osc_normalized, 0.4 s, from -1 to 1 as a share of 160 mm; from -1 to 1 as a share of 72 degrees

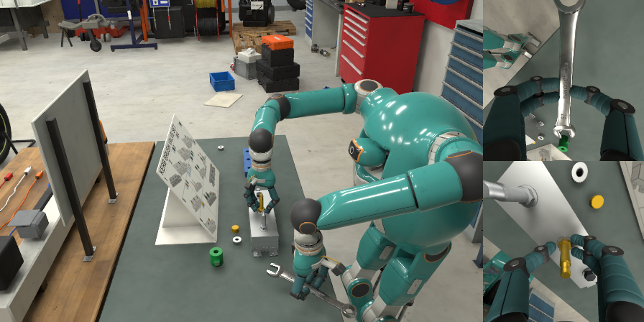R 484 3 80, 0 1 -100, 74 -68 0, 22, tips 0 -20 146, 12 19 147, -12 19 146. L 461 376 102, -11 -9 -99, 79 59 -14, 12, tips 0 17 130, 12 -13 131, -12 -12 131. Base. Camera 732 1007 830, -16 -86 -49, -98 20 -4

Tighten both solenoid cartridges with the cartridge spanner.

[-0.005, -0.007, 0.005, -0.001, 0.000, 0.671, 0.66, 0.000, 0.000, 0.000, 0.000, 0.000, 0.000, 0.000, 0.000, 0.000, 0.000, 0.000, 0.000, 0.000, 0.000, 0.000, 1.00, 0.000, 0.000, 0.000, 0.000, 0.000, 0.000, 0.000, 0.000, 0.000, 0.000, 0.000, 0.000]
